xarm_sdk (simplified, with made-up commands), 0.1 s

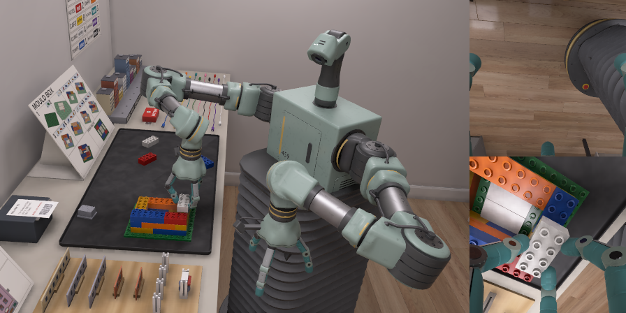R 390 -125 92, 3 -2 -100, -82 58 -4, 35, tips 0 -30 147, 20 12 145, -20 13 145. L 372 257 133, 0 0 -100, 0 -100 0, 142, tips 0 82 147, 71 -41 147, -71 -41 147. Base. Camera 926 828 843, -52 -71 -48, -83 55 8
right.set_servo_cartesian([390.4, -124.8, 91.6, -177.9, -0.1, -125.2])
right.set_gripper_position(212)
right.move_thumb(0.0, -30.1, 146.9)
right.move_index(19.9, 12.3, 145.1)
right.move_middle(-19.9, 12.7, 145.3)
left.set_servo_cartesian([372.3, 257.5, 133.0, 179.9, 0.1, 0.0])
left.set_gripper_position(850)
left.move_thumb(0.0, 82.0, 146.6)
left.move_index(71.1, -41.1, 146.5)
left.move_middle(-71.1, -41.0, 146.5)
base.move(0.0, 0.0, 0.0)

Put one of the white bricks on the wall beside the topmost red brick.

right.set_servo_cartesian([390.4, -124.2, 78.4, -177.9, -0.1, -125.2])
right.set_gripper_position(120)
right.move_thumb(0.0, -18.7, 143.6)
right.move_index(19.8, 5.9, 143.8)
right.move_middle(-19.5, 5.6, 143.8)
left.set_servo_cartesian([372.4, 257.5, 132.9, 179.9, 0.1, 0.0])
base.move(0.0, 0.1, 0.0)
